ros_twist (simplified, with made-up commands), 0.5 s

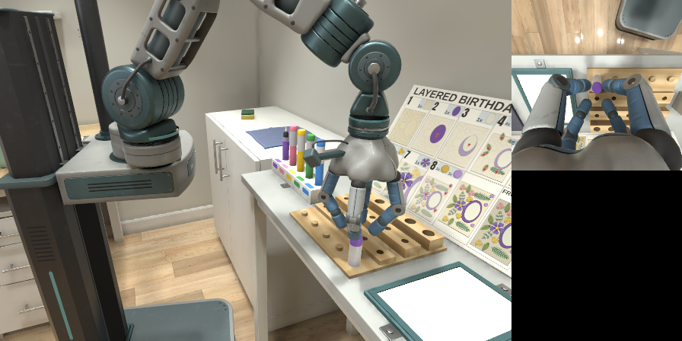R 479 -328 95, 0 0 -100, 52 85 0, 34, tips 0 -27 158, 26 0 157, 0 26 157, -27 0 157. Base. Camera 255 -813 406, 9 92 -38, 99 -11 -3

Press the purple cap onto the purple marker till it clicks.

twist: {linear: {x: 0.002, y: 0.001, z: -0.022}, angular: {x: 0.00, y: 0.00, z: 0.00}}
gripper: {position: 0.032}
thumb: {thumb_x: 0.000, thumb_y: 0.005, thumb_z: 0.000}
index: {index_x: -0.004, index_y: 0.000, index_z: 0.000}
middle: {middle_x: 0.000, middle_y: -0.006, middle_z: 0.000}
ring: {ring_x: 0.005, ring_y: 0.000, ring_z: 0.000}
cmd_vel: {linear: {x: 0.000, y: 0.000}, angular: {z: 0.000}}
